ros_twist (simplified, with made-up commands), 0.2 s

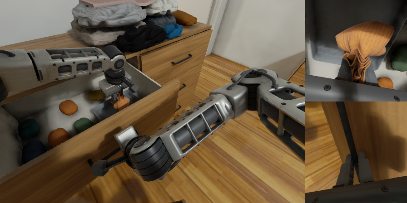R 341 39 122, 56 32 -76, 65 39 65, 11. L 561 61 122, 17 11 -98, -55 84 0, 14. Base. Camera 121 -14 525, 70 -12 -70, -17 -98 0

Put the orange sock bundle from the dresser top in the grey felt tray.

right_twist: {linear: {x: 0.000, y: 0.000, z: 0.000}, angular: {x: 0.00, y: 0.00, z: 0.00}}
right_gripper: {position: 0.000}
left_twist: {linear: {x: 0.048, y: -0.020, z: -0.202}, angular: {x: 0.00, y: 0.00, z: 0.00}}
left_gripper: {position: 0.010}
cmd_vel: {linear: {x: 0.000, y: 0.000}, angular: {z: 0.00}}
